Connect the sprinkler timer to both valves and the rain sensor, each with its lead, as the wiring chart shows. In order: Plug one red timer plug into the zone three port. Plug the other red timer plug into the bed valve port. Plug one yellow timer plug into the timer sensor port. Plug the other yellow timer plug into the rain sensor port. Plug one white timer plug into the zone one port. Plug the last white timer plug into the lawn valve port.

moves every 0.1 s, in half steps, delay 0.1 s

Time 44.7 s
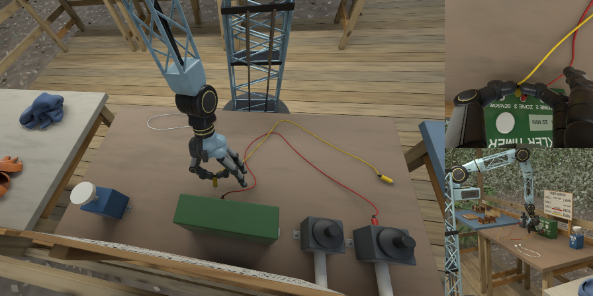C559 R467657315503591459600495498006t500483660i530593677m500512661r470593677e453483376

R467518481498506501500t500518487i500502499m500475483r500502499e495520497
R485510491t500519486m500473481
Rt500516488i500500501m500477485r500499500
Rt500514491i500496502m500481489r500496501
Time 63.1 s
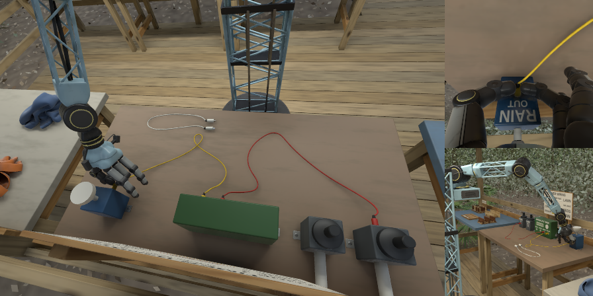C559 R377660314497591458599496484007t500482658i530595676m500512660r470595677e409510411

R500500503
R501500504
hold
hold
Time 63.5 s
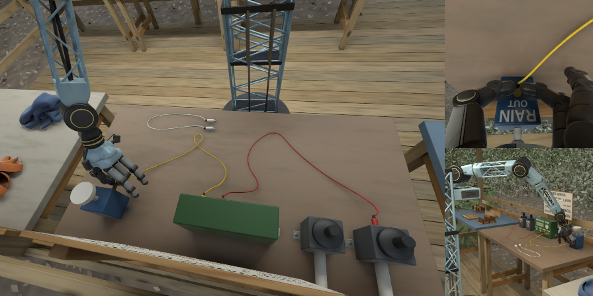C559 R377660314497590457599496484007t500482659i530595676m500512661r470595677e409509411

R500500497
R501500492t500514491m500480489
Rt500505497m500493497
R499500496t500499500m500500501
R499500498m500501500
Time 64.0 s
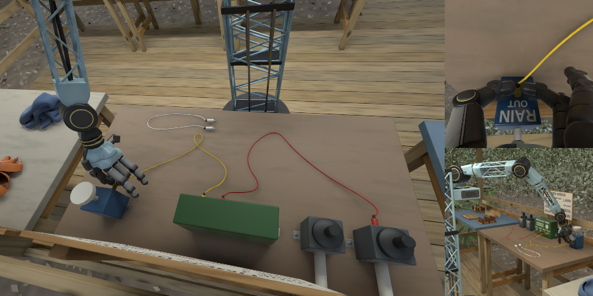C559 R377661314497590457599496484007t500482659i530595676m500512661r470595677e409510411

R500500500t500498500m500501500
Rm500502499
Rt500496500m500504500
Rt500494500i500510495m500508500r500510495
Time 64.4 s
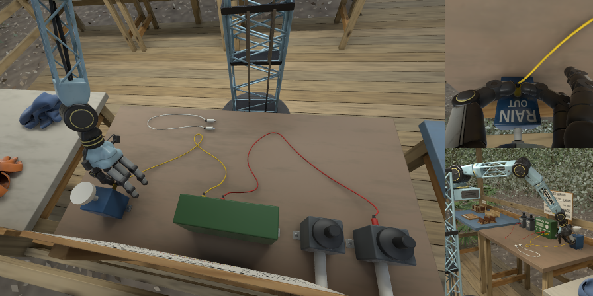C559 R377661314497590457599496484009t500481658i530595676m500514661r470595677e409510411

Rt500496500i500517491r500517491
Ri500517490m500504500r500523486
Ri500516489r500519487
R502494506i500514490
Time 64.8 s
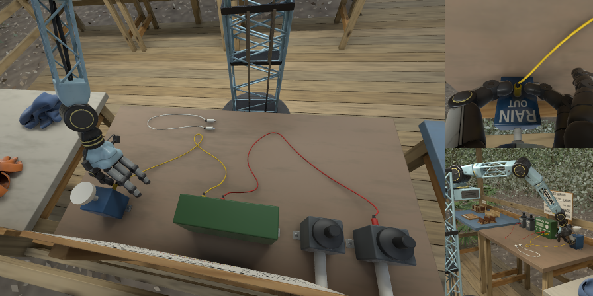C559 R377661314497590457599496484021t500477658i530611667m500521661r470613666e409510411

R510480515500496500500r500508493
R518468526500490500500t500501500i500507495
R532460541500478500500
R541460552500468500500m500500499r500502498
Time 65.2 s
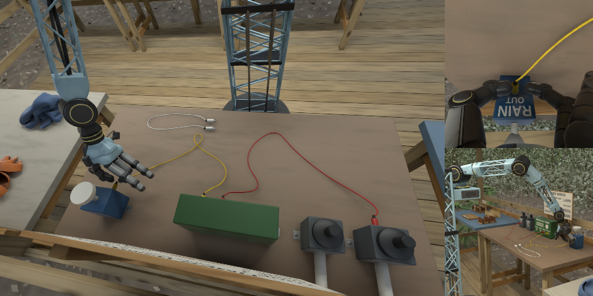C559 R379657317498590457599496487021t500477658i530623658m500521661r470623659e408505414

R549466555500464497500i500502498
R554474554500462497500i500502498
R554480552500460497500
R554486552500460497500
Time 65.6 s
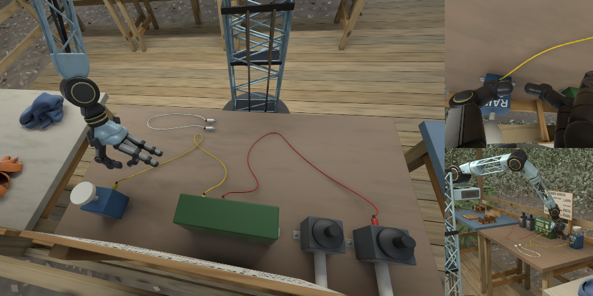C559 R391649329510590459599496516020t500477658i530623659m500521660r470624657e401497430

R554490552500462497500i500503497
R554492549499462498500
R556496548500460500500
R556500548502460499500
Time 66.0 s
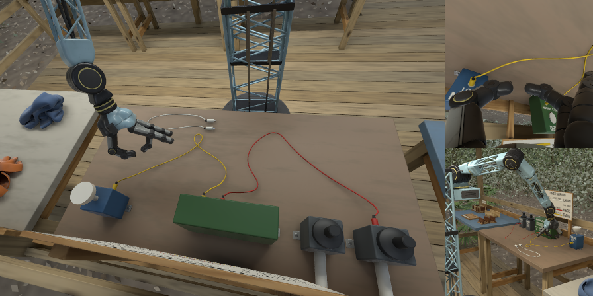C559 R402647338520590462591497540020t500477658i530623659m500521660r470624657e398496438

R556500548500462497500e482518542
R554502549500462497500e479530550
R555504546502462499500e481534546
R553506544502462499500e482536542
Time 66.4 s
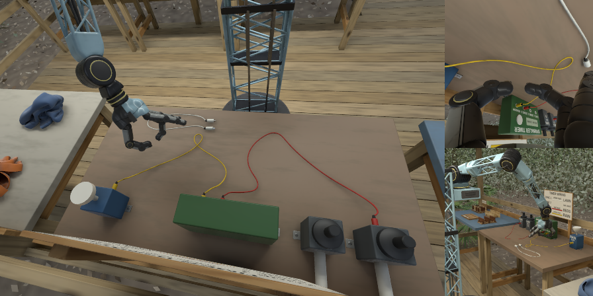C559 R414647349530590470576496565020t500477658i530622659m500521660r470624657e395499446

R555508543502462499500e484538538
R553508544500462497500e486542534
R553510544500462497500e490536526
R553512544500462500500e492534522
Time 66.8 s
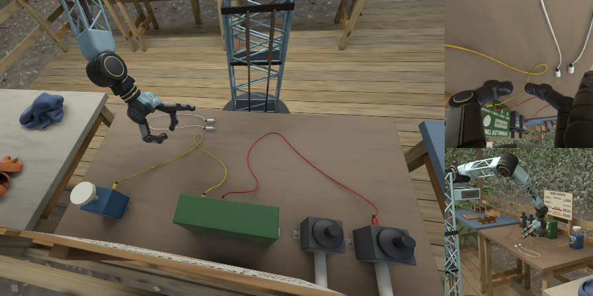C559 R427649359538591480554496584020t500477658i530622659m500521660r470624657e392506455

R554514542500462500500e492542522
R554518542502462499500e494538512
R551520541502462499500e499526496
R551522539502464499500e501528489
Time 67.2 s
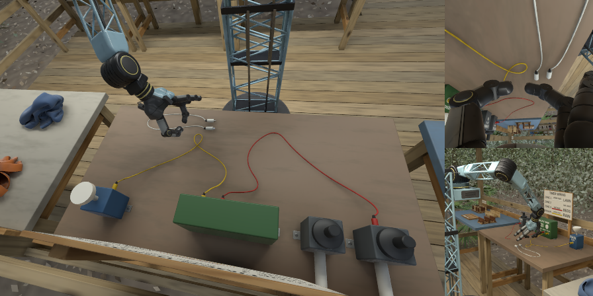C559 R438652368542590492528496596020t500477658i530622659m500521660r470624657e390514459

R545524534502468499500
R536524530500472500500e494594543
R526524523501480502500e496598547
R518522516501490502500e500562528
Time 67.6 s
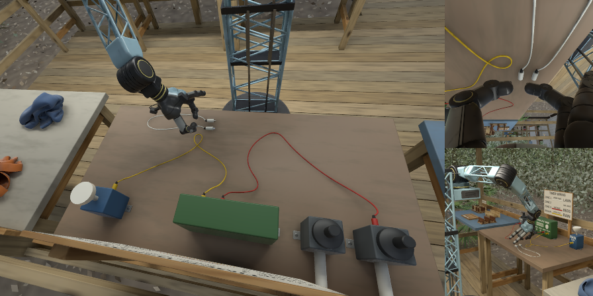C559 R448657375543590502503496600020t500477658i530622659m500521660r470624657e390526462

R511514507e502528509
hold
R500498500500500500500
hold
